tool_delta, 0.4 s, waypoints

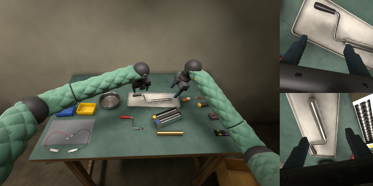R 217 614 690, -32 94 13, 13 18 -97, 69. L 4 613 702, -1 94 34, 98 -6 21, 70. Camera 757, 0 67 74, 100 0 0

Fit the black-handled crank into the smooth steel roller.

R499502498500499500500 L498500499500500501500
